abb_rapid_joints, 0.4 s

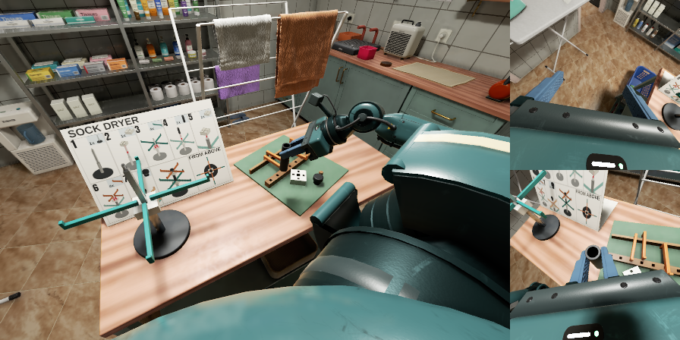R joints 111 122 -115 125 -81 45 -30, 356 -428 198, 69 32 -65, 42 -91 0, 22. L joints 59 121 -54 138 -108 44 47, 375 444 327, 76 14 -63, 18 -98 0, 110. Torso joints 471. Base. Head -43 44. Camera 89 -57 554, 53 -50 -69, -69 -73 0
T_ROB_R: MoveAbsJ [110.8,122.3,-114.8,124.6,-80.7,45.2,-29.6], vmax, fine, tool0;
T_ROB_R: g_MoveTo 22.3;
T_ROB_L: MoveAbsJ [58.7,121.4,-53.7,137.6,-107.9,43.7,47.2], vmax, fine, tool0;
T_ROB_L: g_MoveTo 110.0;
Set_torso [471.3];
Set_base [0.0,0.0,0.0];
Set_head [-43.5,43.5];

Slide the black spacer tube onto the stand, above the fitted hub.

T_ROB_R: MoveAbsJ [112.8,111.3,-112.3,131.6,-79.9,47.3,-21.9], vmax, fine, tool0;
T_ROB_R: g_MoveTo 13.9;
T_ROB_L: MoveAbsJ [58.7,121.4,-53.7,137.6,-107.9,43.6,47.2], vmax, fine, tool0;
Set_base [0.1,0.0,0.0];
